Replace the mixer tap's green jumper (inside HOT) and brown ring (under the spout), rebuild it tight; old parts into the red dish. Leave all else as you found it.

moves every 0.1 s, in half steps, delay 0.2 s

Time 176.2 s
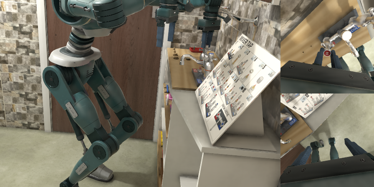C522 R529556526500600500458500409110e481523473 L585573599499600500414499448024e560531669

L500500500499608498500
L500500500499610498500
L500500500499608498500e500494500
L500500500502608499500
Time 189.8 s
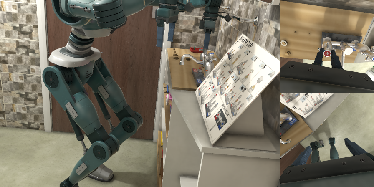C522 R529556526500600500458500409110e481523473 L586574599500600500474500404025e560531669

L498500501500600500500
L498500501500592500500
L498500501500558500500
hold
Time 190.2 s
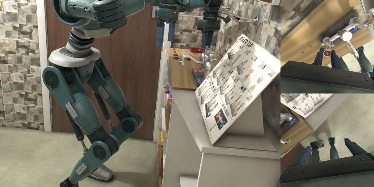C522 R529556526500600500458500409110e481523473 L586574598500600500416500445024e560531669

hold
hold
L498500501500454500515e500492503
L498500501500414500490
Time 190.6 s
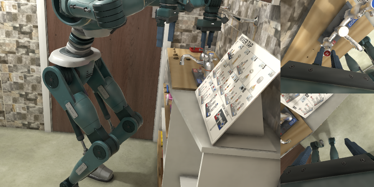C522 R529556526500600500458500409110e481523473 L585574598500600500408500460024e560531669

L500500500500434500500
L501500502500482500482
L502500499500524500500
L502500499500548500500
